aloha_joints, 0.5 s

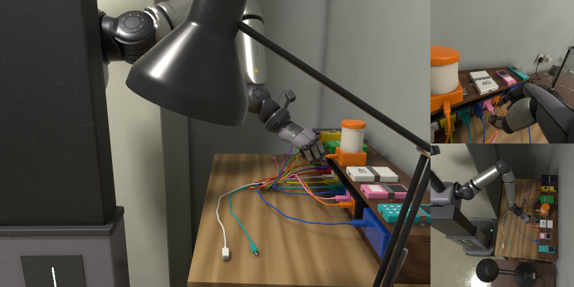R joints 139 52 -79 125 4 39 89, -20 -581 124, 21 -49 -84, -89 -45 4, 11, tips 13 23 104, 13 56 105, 6 37 61, -8 34 55. Torso joints 830. Base. Camera -808 -350 392, 96 1 -28, 0 -100 -1
[2.424, 0.907, -1.370, 2.177, 0.076, 0.686, 1.548, 0.14, 0.013, 0.023, 0.104, 0.013, 0.056, 0.105, 0.006, 0.037, 0.061, -0.008, 0.034, 0.055, 0.830, 0.000, 0.000, 0.000]

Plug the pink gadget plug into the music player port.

[2.413, 0.731, -1.106, 2.248, -0.093, 0.857, 1.363, 0.13, 0.013, 0.023, 0.104, 0.013, 0.055, 0.105, 0.005, 0.037, 0.062, -0.008, 0.034, 0.056, 0.829, 0.000, 0.000, 0.000]
